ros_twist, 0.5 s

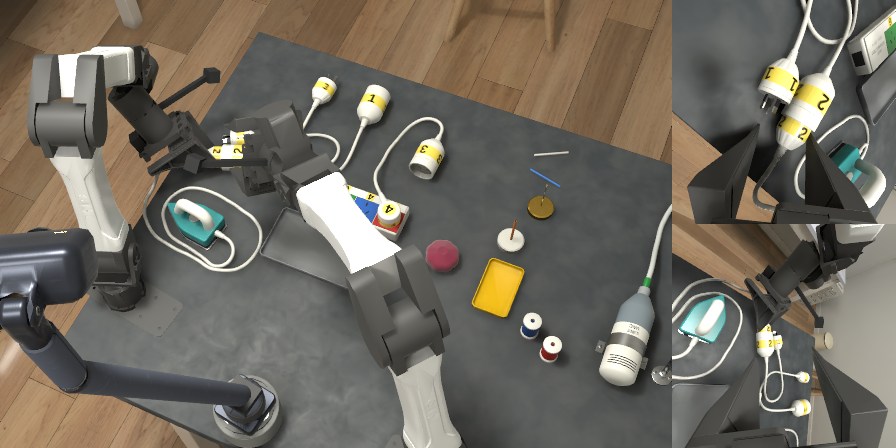R 298 217 189, 35 72 -61, 52 39 76, 68. L 348 331 25, 4 -50 -86, -59 -71 38, 60. Camera -251 -406 1346, 39 31 -87, 54 -84 -5

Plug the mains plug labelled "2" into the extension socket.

right_twist: {linear: {x: 0.000, y: 0.000, z: 0.000}, angular: {x: 0.00, y: 0.00, z: 0.00}}
right_gripper: {position: 0.068}
left_twist: {linear: {x: 0.014, y: 0.031, z: 0.047}, angular: {x: 0.01, y: -0.07, z: -0.03}}
left_gripper: {position: 0.060}
